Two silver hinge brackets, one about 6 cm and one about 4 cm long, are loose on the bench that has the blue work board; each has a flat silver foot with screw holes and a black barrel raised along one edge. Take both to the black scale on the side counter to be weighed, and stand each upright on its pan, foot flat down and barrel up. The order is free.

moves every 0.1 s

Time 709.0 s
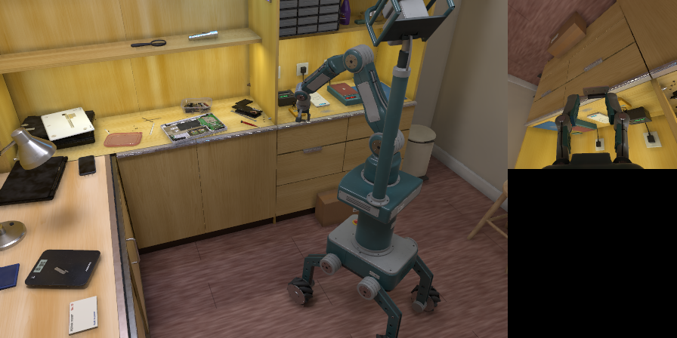C534 R558747731513591540405500531031

B495538511
B496531509
B496525508
B497519506
B498513504
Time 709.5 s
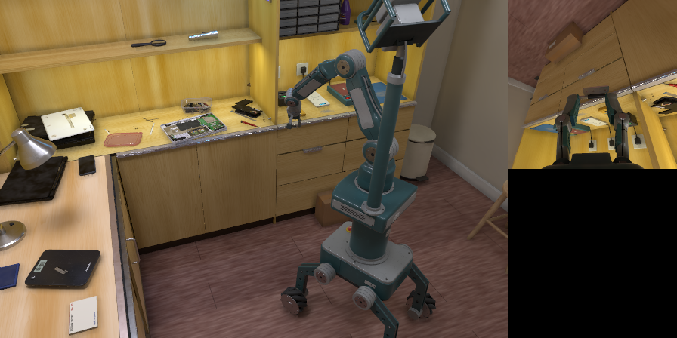C534 R546747717512591541404500528031

B500506502
B502503503
B507504508
B513509516
B519514523
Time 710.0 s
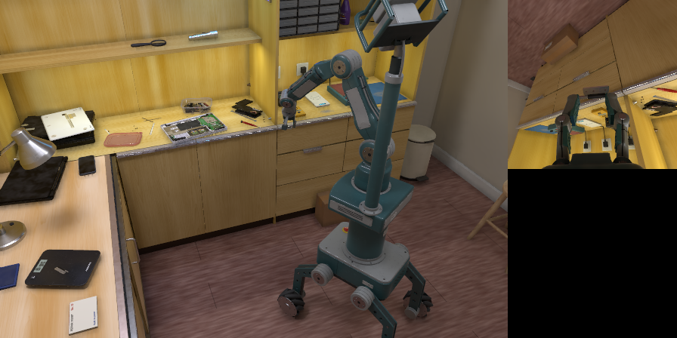C534 R538747714510591541403500525031

B525519530
B530523538
B535526545
B539529550
B543533556
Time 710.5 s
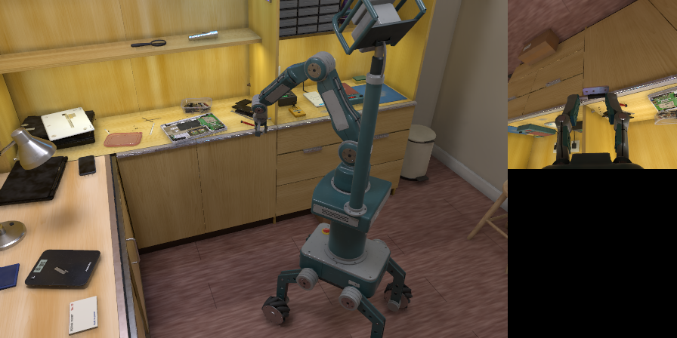C534 R499747700504591542400500509031

B547536560
B550539565
B553541568
B554542570
B555543572
